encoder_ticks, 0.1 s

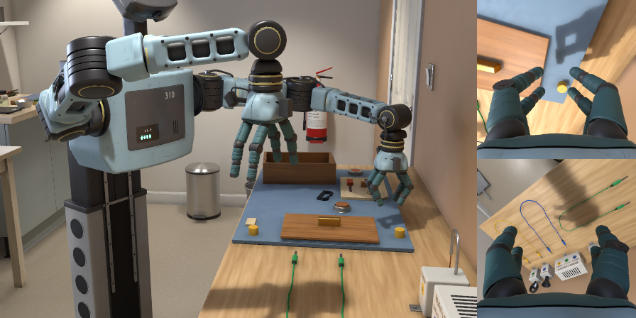R joints 119 23 -107 66 -64 97 131, 552 -141 1135, 0 0 -100, 0 100 0, 112, tips 19 -66 131, 19 66 131, -19 66 131, -19 -66 131. L joints 85 54 -92 65 -90 84 54, 555 416 918, -1 -1 -100, 72 69 -2, 37, tips 19 27 131, 19 -26 131, -19 -27 131, -19 27 131. Torso joints 701. Base. Camera 1113 -918 1393, -61 75 -25, 78 62 -1
3403,2311,833,2802,1319,3146,3536,112,19,-66,131,19,66,131,-19,66,131,-19,-66,131,3018,2667,1006,2782,1027,3009,2664,37,19,27,131,19,-26,131,-19,-27,131,-19,27,131,701,0,0,2048

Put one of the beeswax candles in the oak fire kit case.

3404,2312,834,2804,1319,3147,3538,112,19,-66,131,19,66,131,-19,66,131,-19,-66,131,2979,2545,1006,2617,1026,2964,2631,37,19,26,131,19,-26,131,-19,-28,131,-19,27,131,701,0,0,2048
